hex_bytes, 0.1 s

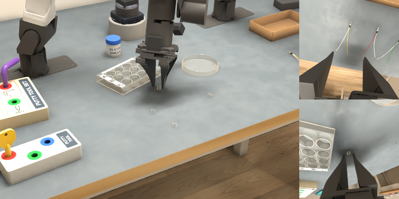R 31 567 962, -7 95 -30, 97 -1 -24, 19. L 417 474 1101, -2 100 2, 84 1 54, 75. Camera 1386, 1 54 84, 100 -2 0

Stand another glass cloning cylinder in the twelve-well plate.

800800800800800800E9C800800800800800800000
